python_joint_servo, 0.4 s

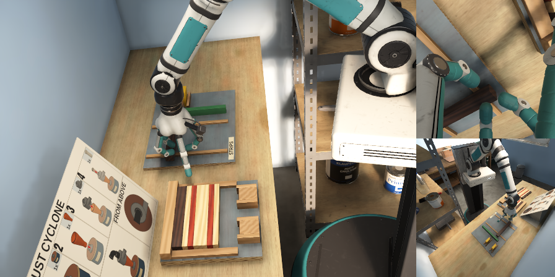R joints -8 43 101 2 33 -8, 603 82 72, 4 2 -100, 97 25 4, 34, tips 0 -25 133, 111 -36 131, 15 20 133, -14 21 133, -112 -36 130. Torso joints 715. Base. Camera 116 982 985, 30 -69 -66, -95 -28 -14
arm.servo_j([-0.141, 0.758, 1.769, 0.028, 0.571, -0.137])
arm.gripper.move(0.034)
arm.move_thumb(0.000, -0.025, 0.133)
arm.move_index(0.111, -0.036, 0.131)
arm.move_middle(0.015, 0.020, 0.133)
arm.move_ring(-0.014, 0.021, 0.133)
arm.move_little(-0.112, -0.036, 0.130)
torso.move(0.715)
base.move(0.000, 0.000, 0.000)

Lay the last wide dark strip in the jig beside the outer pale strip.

arm.servo_j([-0.029, 0.867, 1.547, 0.007, 0.715, -0.229])
arm.move_index(0.114, -0.037, 0.128)
arm.move_little(-0.113, -0.036, 0.129)
